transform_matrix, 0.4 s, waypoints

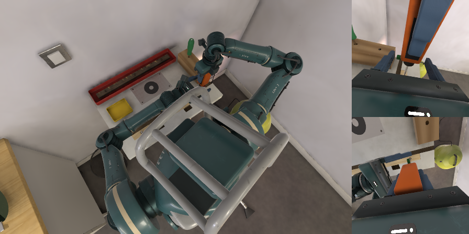R 323 -315 182, 1 0 -100, -1 -100 0, 42. L 321 -315 127, -1 -96 -27, -100 1 1, 80. Base. Camera 43 95 884, 27 -25 -93, -60 -80 4
right matrix: 1.000 -0.015 0.008 0.323 -0.015 -1.000 0.003 -0.315 0.008 -0.003 -1.000 0.182; gripper: 0.042
left matrix: 0.003 -1.000 -0.014 0.321 -0.269 0.012 -0.963 -0.315 0.963 0.007 -0.269 0.127; gripper: 0.080
base: 0.000 0.000 0.000

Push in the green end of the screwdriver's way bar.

right matrix: 1.000 -0.015 0.009 0.323 -0.015 -1.000 0.002 -0.315 0.009 -0.003 -1.000 0.183; gripper: 0.032
left matrix: 0.003 -1.000 -0.012 0.319 -0.268 0.011 -0.963 -0.314 0.963 0.006 -0.268 0.127
